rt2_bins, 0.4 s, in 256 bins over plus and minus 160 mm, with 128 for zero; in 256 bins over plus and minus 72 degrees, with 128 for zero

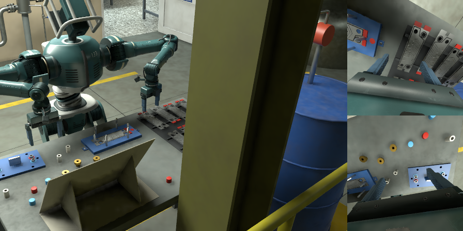R 358 -301 170, 1 0 -100, 0 -100 0, 110. L 285 285 105, 0 0 -100, -17 98 0, 85. Base. Camera 1640 -743 1041, -65 57 -50, 63 77 6

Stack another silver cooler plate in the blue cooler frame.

0 128 128 128 128 128 128 0 123 143 108 128 128 118 59 128 128 128
